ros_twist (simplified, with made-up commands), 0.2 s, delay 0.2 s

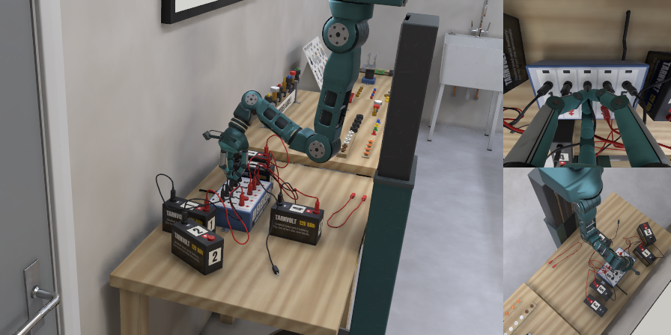R 384 -3 127, 0 0 -100, -51 -86 0, 1, tips 0 -7 154, 8 5 154, -8 5 154. Base. Camera -135 1632 888, 25 -89 -39, -95 -29 6

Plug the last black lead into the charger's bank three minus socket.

twist: {linear: {x: 0.001, y: -0.001, z: -0.014}, angular: {x: 0.00, y: 0.00, z: 0.00}}
gripper: {position: 0.000}
thumb: {thumb_x: 0.000, thumb_y: 0.023, thumb_z: -0.011}
index: {index_x: -0.029, index_y: -0.016, index_z: -0.020}
middle: {middle_x: 0.030, middle_y: -0.016, middle_z: -0.021}
cmd_vel: {linear: {x: 0.000, y: 0.000}, angular: {z: 0.00}}
